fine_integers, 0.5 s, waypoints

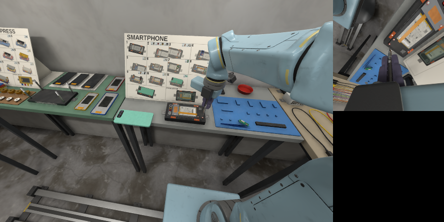R 383 91 103, -1 0 -100, 61 79 -1, 7. Base. Head 8 46. Camera 20 196 427, 69 10 -72, 14 -99 0
38277,9071,10342,-10157,-29652,120,697,0,0,0,1405,8022

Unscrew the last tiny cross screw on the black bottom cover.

38116,9259,10090,-22388,-21968,0,2,1,-14,0,1402,8025
